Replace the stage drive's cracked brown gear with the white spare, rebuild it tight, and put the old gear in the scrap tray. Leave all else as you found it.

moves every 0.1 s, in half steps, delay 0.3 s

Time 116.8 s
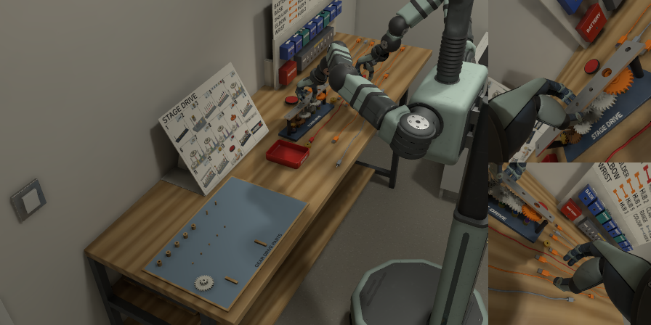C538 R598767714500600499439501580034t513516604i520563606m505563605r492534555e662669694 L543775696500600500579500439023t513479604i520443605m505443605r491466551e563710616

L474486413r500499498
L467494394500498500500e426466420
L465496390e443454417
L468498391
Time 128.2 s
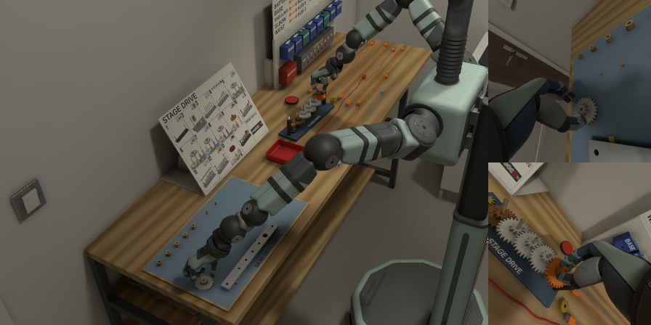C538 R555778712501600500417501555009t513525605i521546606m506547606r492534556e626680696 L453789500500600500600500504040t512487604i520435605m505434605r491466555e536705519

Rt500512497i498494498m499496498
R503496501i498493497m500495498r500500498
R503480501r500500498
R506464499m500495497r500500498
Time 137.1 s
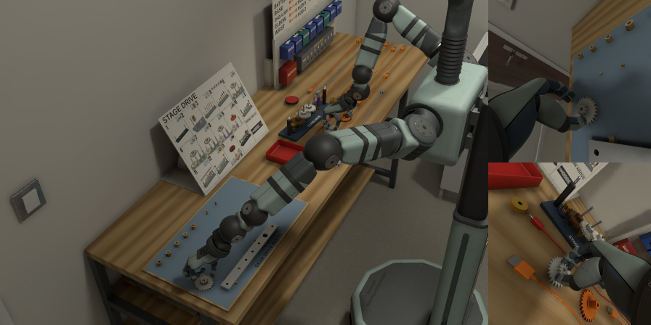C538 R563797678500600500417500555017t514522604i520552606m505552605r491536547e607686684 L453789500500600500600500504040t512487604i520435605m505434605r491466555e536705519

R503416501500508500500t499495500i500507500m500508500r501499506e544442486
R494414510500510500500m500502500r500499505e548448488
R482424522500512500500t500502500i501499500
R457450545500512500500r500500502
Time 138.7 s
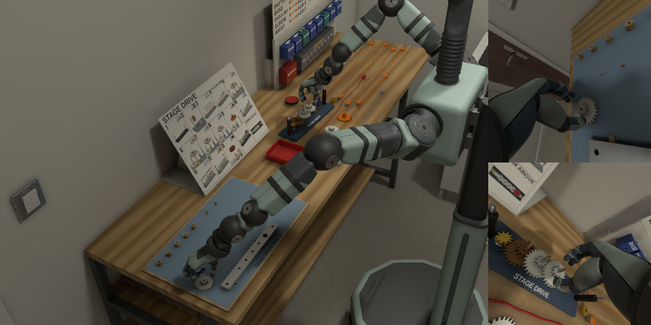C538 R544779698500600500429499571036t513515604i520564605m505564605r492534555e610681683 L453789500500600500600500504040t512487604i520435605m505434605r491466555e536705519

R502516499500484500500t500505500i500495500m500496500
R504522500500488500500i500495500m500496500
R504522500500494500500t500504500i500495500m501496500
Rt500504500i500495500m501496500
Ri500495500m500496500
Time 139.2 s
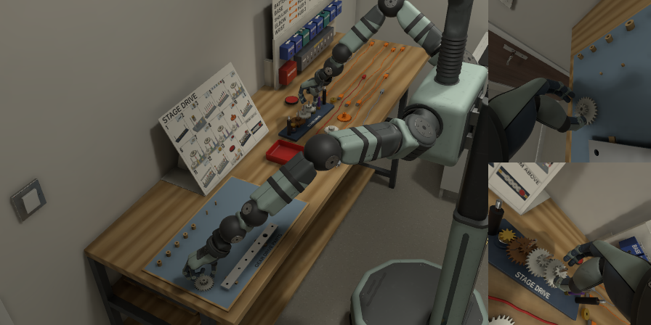C538 R544781698500600500425500566031t513517604i520561605m505562605r492534555e611682684 L453789500500600500600500504040t512487604i520435605m505434605r491466555e536705519

R503502501t499504500i500495500m500496500
Rt499504500i500495500m500496500
Rt500502500i500499500m500496501
Rt500499500m500496501
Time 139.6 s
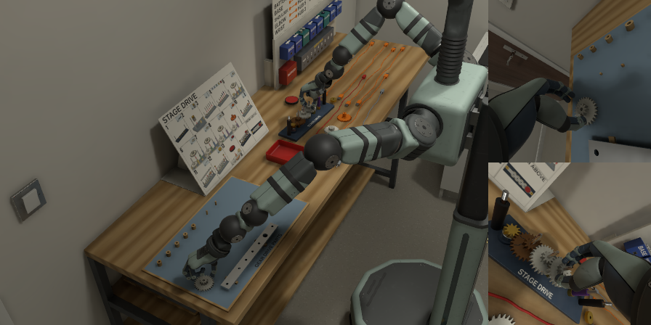C538 R544784698500600500423500564022t513522604i520555605m506557605r492534555e610683685 L453789500500600500600500504040t512487604i520435605m505434605r491466555e536705519

Rt500505499i499496499m500499499
Rt501513497i499492498m500496498r500500498
Rt502521493i499489496m499494496
R504498500t502521493m499493497r500500497
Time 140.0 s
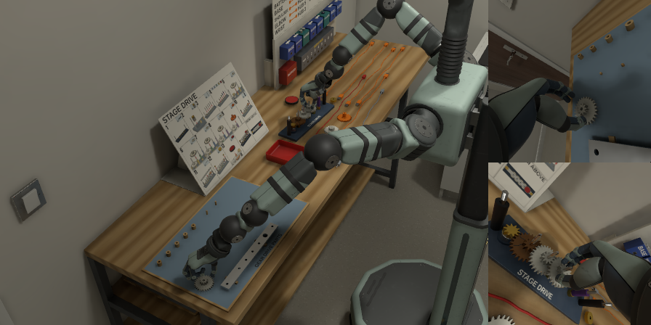C538 R544783698500600501423499564018t513522605i520554606m505553606r492534555e610683685 L453789500500600500600500504040t512487604i520435605m505434605r491466555e536705519

R503482501t502520493i498489496m500491496
R503462501t502518494r500500498
R504452500r500500498
R499452503
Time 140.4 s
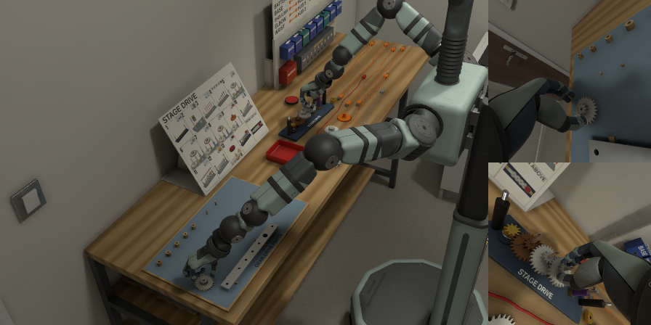C538 R544784698500600500423500564013t512526604i521551605m505552604r492534553e610683685 L453789500500600500600500504040t512487604i520435605m505434605r491466555e536705519

R476458516500504500500t503518494r500500498
R453466531500508500500
R430480544500510500500r500500498
R418496552500510500500
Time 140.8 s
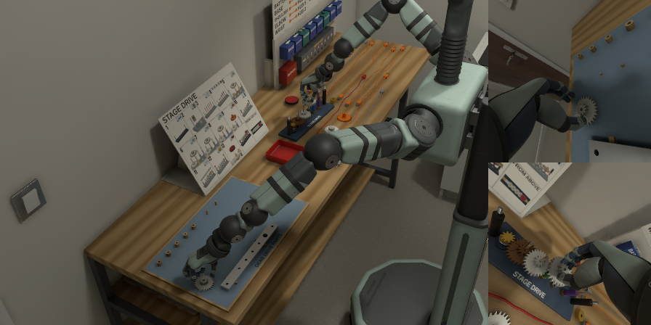C538 R544775698500600501423500564012t512526604i521551605m505552604r492534551e614678683 L453789500500600500600500504040t512487604i520435605m505434605r491466555e536705519

R419516549500512500500
R432536543498512501500r500501499
R458562529501512502500
R485580514501510502500
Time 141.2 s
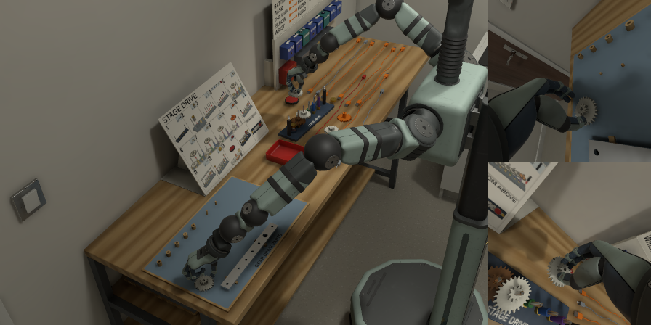C538 R530771707500600500428500569012t512526604i521551605m505552604r492534549e606684681 L453789500500600500600500504040t512487604i520435605m505434605r491466555e536705519

R499582503501508502500
R503574501501508502500r500501499
R503556501
R504540500
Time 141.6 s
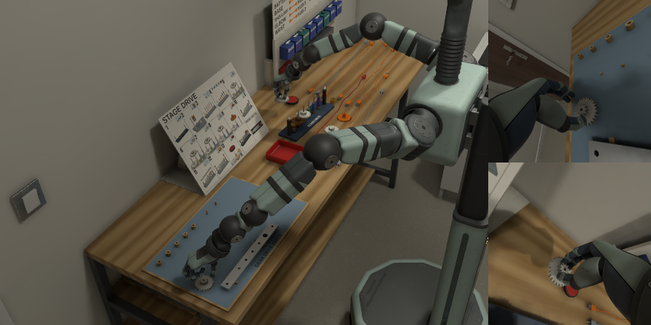C538 R519783713501600500434501575012t512526604i521551605m505552604r492535548e596700678 L453789500500600500600500504040t512487604i520435605m505434605r491466555e536705519

R504520500
hold
hold
hold
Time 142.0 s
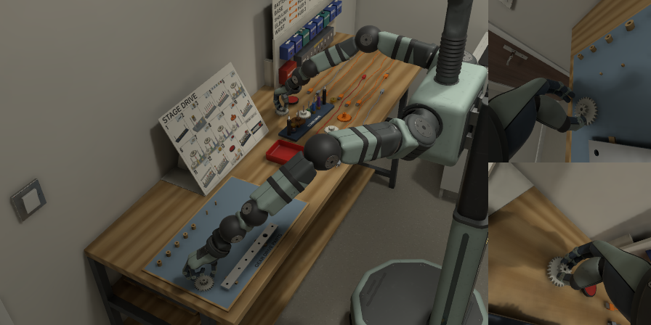C538 R519796713500600500437500577012t513526604i521551605m505552604r492536547e593710678 L453789500500600500600500504040t512487604i520435605m505434605r491466555e536705519

Rt502514496i498492498m500494498
Rt501505499i499497499m500498499
Rt500499500i500501500m500501500
hold
Rt500499500i500501500m500501500
R503496501i500501500
R504478500t500497500i500503500m500503500
R503456501t500493500i500508500m500507500r500499502
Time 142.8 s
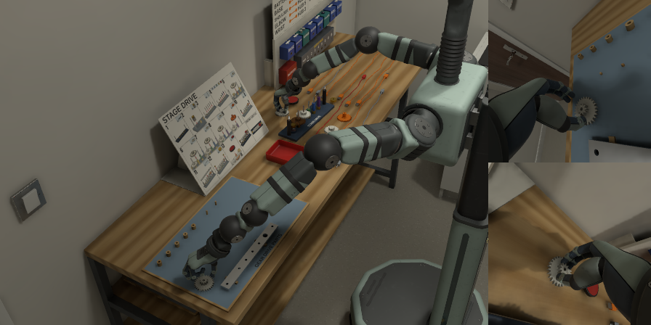C538 R519797713500600500436500577016t513524604i521552605m505553605r492536547e593710678 L453789500500600500600500504040t512487604i520435605m505434605r491466555e536705519

R503436501500496500500t500491500i499512500m500512500r500498505
R504422498500492500500i499509500m500508500r500498506
R507420497500492500500t500497500i499504500m500503500r500499505
R512422492500490500500i499500500r500500504e525448506
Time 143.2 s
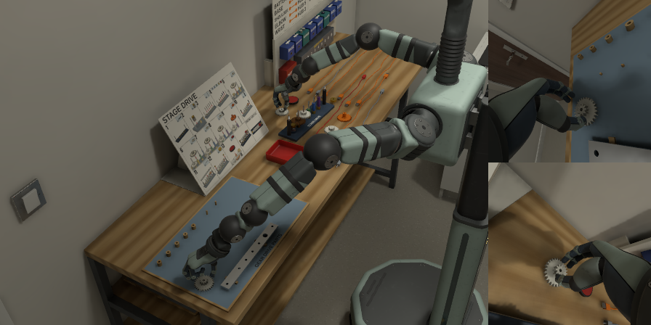C538 R519791713500600500436500577026t512520604i521558605m505558605r492535548e593707678 L453789500500600500600500504040t512487604i520435605m505434605r491466555e536705519

R530442470500490500500
R550462447500488500500
R563484432500488500500
R566496429500490500500
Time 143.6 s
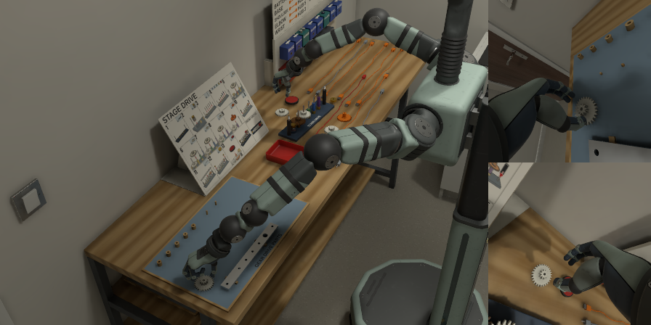C538 R520774711500600500431500572036t512515604i520564605m505564605r492534554e598695679 L453789500500600500600500504040t512487604i520435605m505434605r491466555e536705519

R561510433498490501500
R554524441497490499500
R533540467499494498500
R513550490
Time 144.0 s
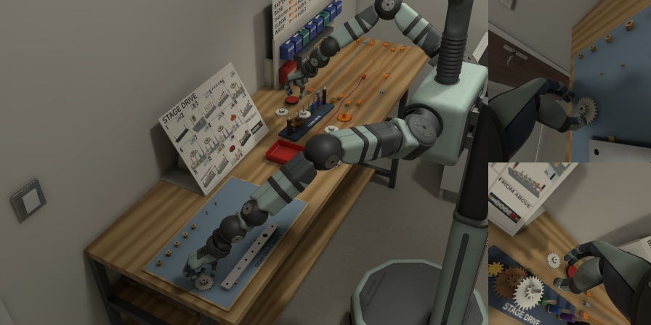C538 R533772697499600501425499566036t512515604i520564605m505564605r492534555e607682679 L453789500500600500600500504040t512487604i520435605m505434605r491466555e536705519

R503536501
R501512502
hold
hold
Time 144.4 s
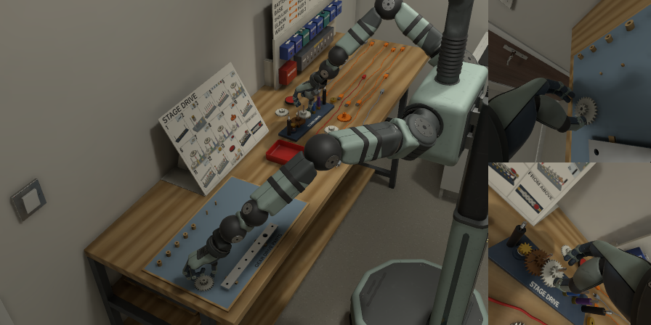C538 R538781690500600500423500563036t512515604i520564605m505564605r492534555e607682679 L453789500500600500600500504040t512487604i520435605m505434605r491466555e536705519

hold
hold
R503508501t500504500i500496500m500497500
R503518501t500505500i500495500m500496500
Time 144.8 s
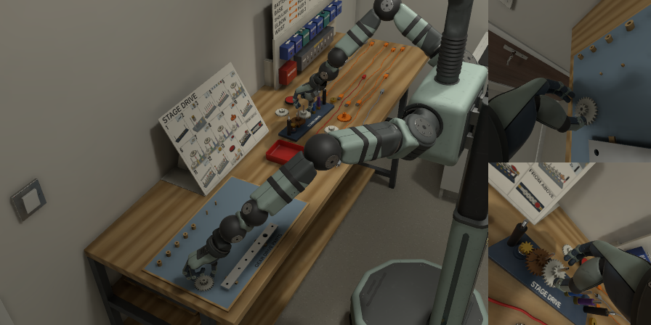C538 R538781691500600500423500563036t512515604i520564605m505564605r492534555e606683680 L453789500500600500600500504040t512487604i520435605m505434605r491466555e536705519

R503522501t500505500i500495500m500496500
R504520500t500504500i500495500m500496500
Rt500504500i500495500m500496500
R502502499t500504500i500495500m500496500
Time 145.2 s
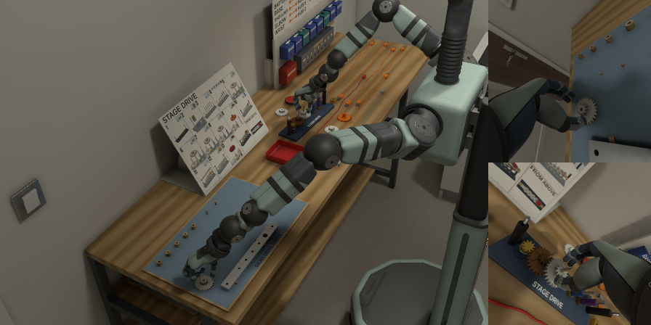C538 R538783691500600500423500564029t512519604i520560605m505561605r492534555e605684680 L453789500500600500600500504040t512487604i520435605m505434605r491466555e536705519

Rt500504500i500495500m500496501
Rt500504500i500494500m500496501
Rt500499500i500499500m500495500
hold
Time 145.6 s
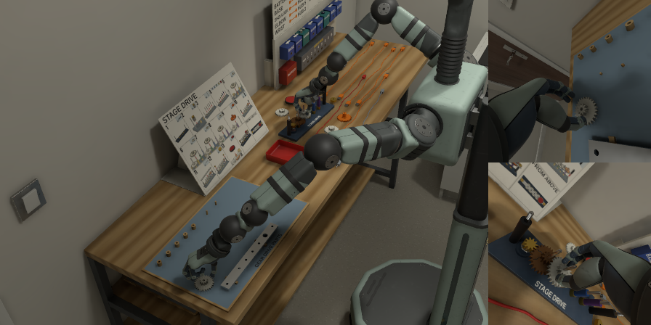C538 R538785691500600500423500564020t512523605i520555606m505556605r492534555e604686680 L453789500500600500600500504040t512487604i520435605m505434605r491466555e536705519

Rt501509497i499495498m500497498
Rt502518495i499491497m500495497r500500498
Rt502518495
R503496501t501515496r500500497
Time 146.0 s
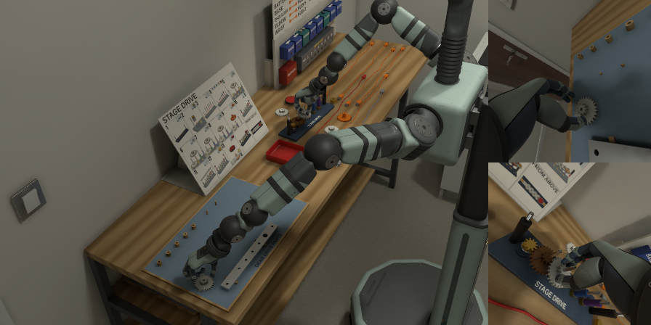C538 R538785691500600500423500564018t512522605i520553606m505552606r492534555e604686680 L453789500500600500600500504040t512487604i520435605m505434605r491466555e536705519

R504482503m500494498
R503464501r500500498
R504452500r500500498
R503450501
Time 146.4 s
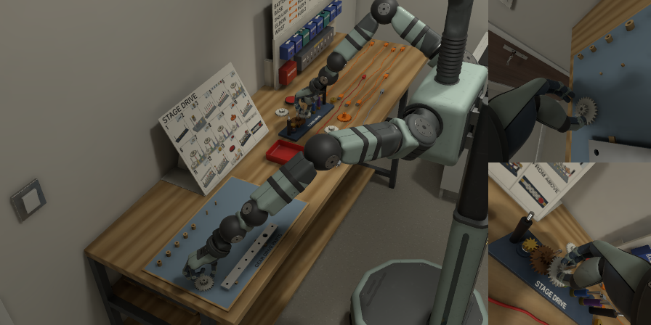C538 R538785690500600500423500563014t512526604i521552605m505552605r492534552e604686680 L453789500500600500600500504040t512487604i520435605m505434605r491466555e536705519

R491452504t502513496r500500498
R474456510
R444470518500502500500r500501498
R417486526
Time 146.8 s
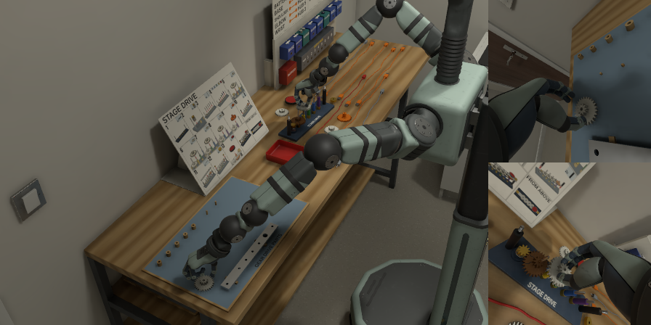C538 R538775691500600500423500563014t512526604i521552605m505552605r492534550e608680679 L453789500500600500600500504040t512487604i520435605m505434605r491466555e536705519

R403498529500502500500
R403502529501502502500t502514495i498491497r500501499
R415516527501504502500t502516495i498490497m500493497
R429532523t502519493i497489496m500492496
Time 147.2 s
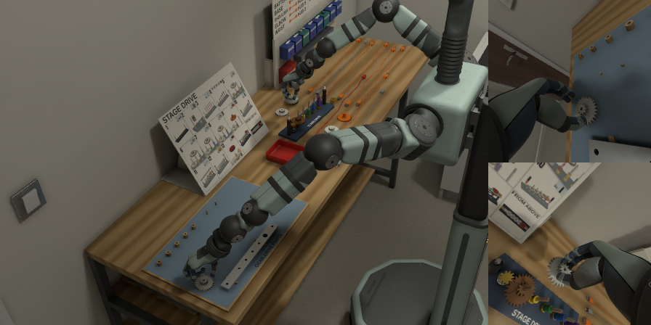C538 R524770695501600500423501564014t513526604i521552605m505552605r492535548e604682676 L453789500500600500600500504040t512487604i520435605m505434605r491466555e536705519

R454556515499502503500
R481578507
R497582504501502502500
R504576503
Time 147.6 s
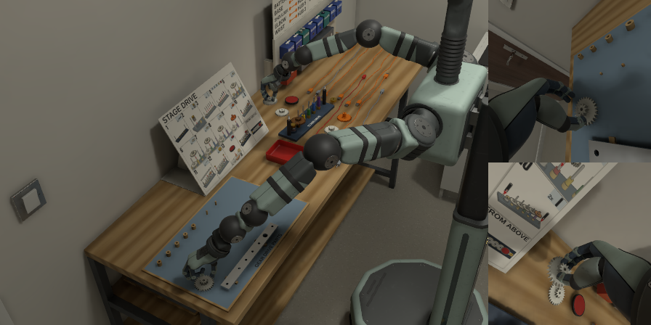C538 R506776700501600500425501566013t513526604i521551605m505552605r492536547e591700669 L453789500500600500600500504040t512487604i520435605m505434605r491466555e536705519

R505558502501502502500
R504538500
R504518500
R506506499
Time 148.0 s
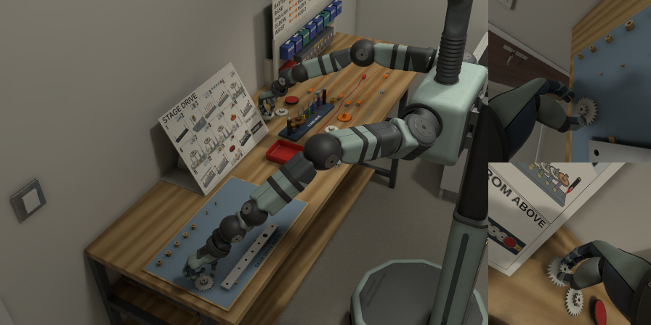C538 R504793701501600500425501567013t513526604i520551605m505552605r492536547e587717667 L453789500500600500600500504040t512487604i520435605m505434605r491466555e536705519

hold
hold
Rt502515495i498492497m500494497
Rt501506498i499497499m500498499
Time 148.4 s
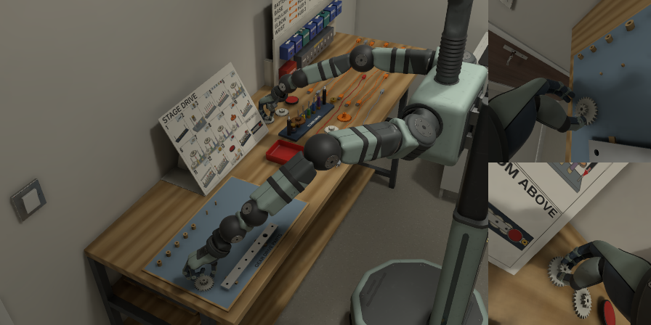C538 R504797701500600500426500567012t513526604i520551605m505552605r492536547e587721667 L453789500500600500600500504040t512487604i520435605m505434605r491466555e536705519

Rt500499500i500501500m500501500
hold
Ri500501500
R505494502t500499500m500501500
R504476500500498500500t500498500i500503500m500502500
R504450500500496500500t500494500i499508500m500507500r500499502
R504428500500490500500t500490500i499512500m500511500r500499504
R508416498500484500500t500493500i499508500m500508500r500498505
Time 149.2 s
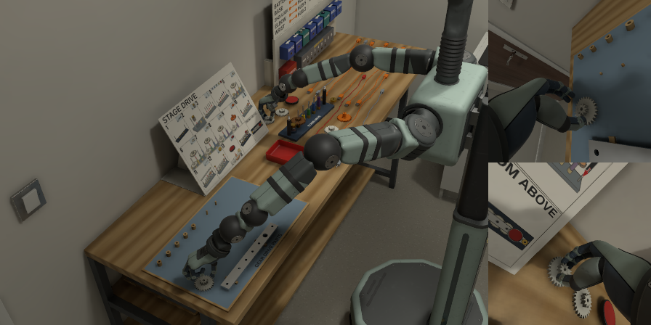C538 R504796701500600500426500567017t512524604i521553605m505554605r492536547e587721667 L453789500500600500600500504040t512487604i520435605m505434605r491466555e536705519

R515414495500480500500m500503500r500499505
R527422487500478500500r500500504
R551448473500476500500i500499500e544420532
R575474458500476500500
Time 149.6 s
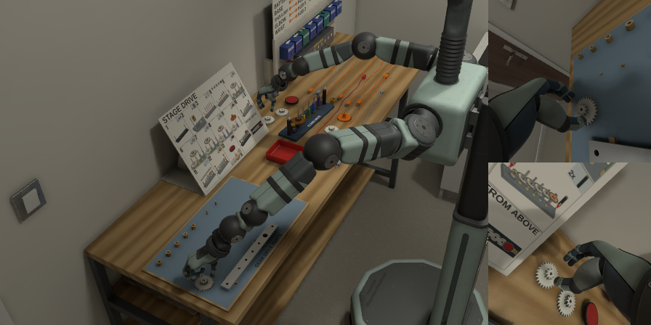C538 R504783701500600500421500561035t512516604i520564605m505564605r492534551e589709670 L453789500500600500600500504040t512487604i520435605m505434605r491466555e536705519

R589490449498476501500r500500501
R593498445498476501500
R584514449499476498500
R569532458499476498500
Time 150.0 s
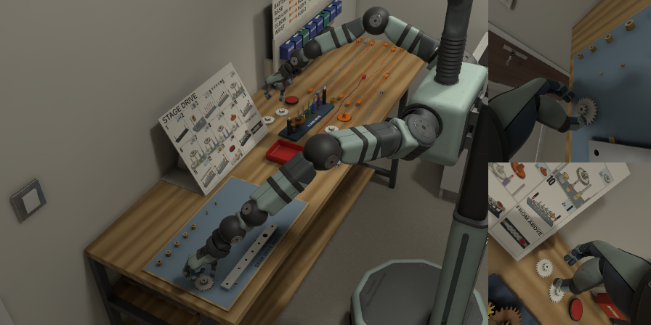C538 R514772695500600501412500547036t512515604i520564605m505564605r492534555e599690676 L453789500500600500600500504040t512487604i520435605m505434605r491466555e536705519

R542550478499484498500
R517558494
R504542500
hold
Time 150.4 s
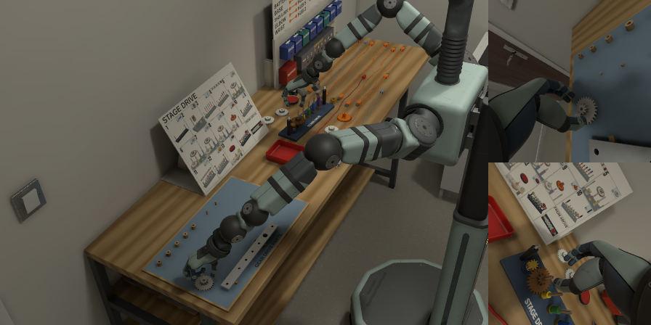C538 R531774684500600501405499530036t512515604i520563605m505564605r492534555e609680681 L453789500500600500600500504040t512487604i520435605m505434605r491466555e536705519

hold
hold
hold
R501502502500488500500t500501500i500499500m500499500
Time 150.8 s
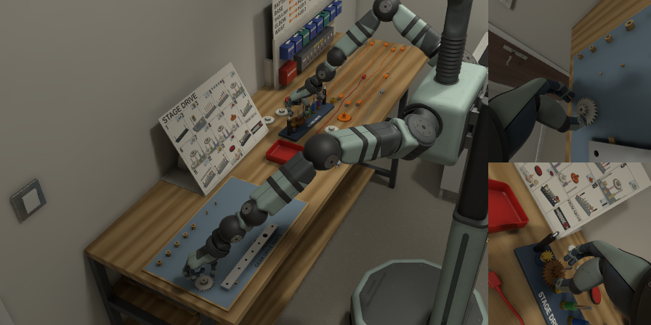C538 R533783683500600500404500528036t512515604i520563605m505564605r492534555e607685682 L453789500500600500600500504040t512487604i520435605m505434605r491466555e536705519

R501506502500478500500t500505500i500495500m500496500
R503510501498474501500m500496500
R504512500498474501500i500495500m500496500
R504516500500482500500t500504500i500495500m500496500
